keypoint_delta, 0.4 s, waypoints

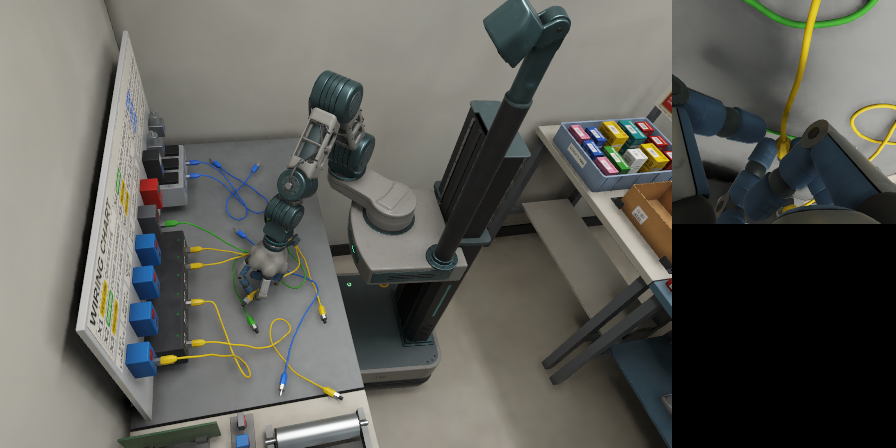R -106 1053 622, -24 93 -27, 11 -25 -96, 32, tips 0 -31 128, -24 0 98, 0 20 154, -22 0 155. Base. Camera 1916, 7 77 63, 100 -10 0

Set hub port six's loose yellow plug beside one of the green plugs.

R511501508515496466532502501t500500500i500500500m500490495r511500494 B500500500
